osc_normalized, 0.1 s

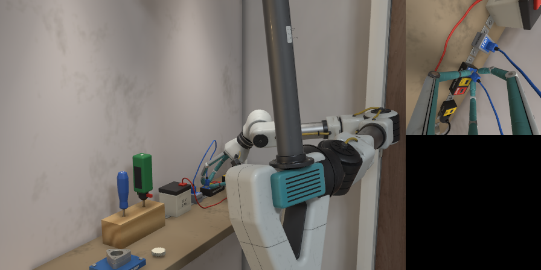R 666 -329 45, 59 24 -77, 75 19 64, 24, tips 0 -14 196, 18 9 198, -19 9 199. Base. Camera -611 755 590, 75 -62 -22, -64 -77 -2

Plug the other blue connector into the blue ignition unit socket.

[0.001, 0.001, 0.019, -0.035, 0.090, 0.000, 0.65, 0.000, -0.008, 0.003, 0.000, 0.000, 0.000, 0.000, 0.000, 0.000, 0.000, 0.000, 0.000]
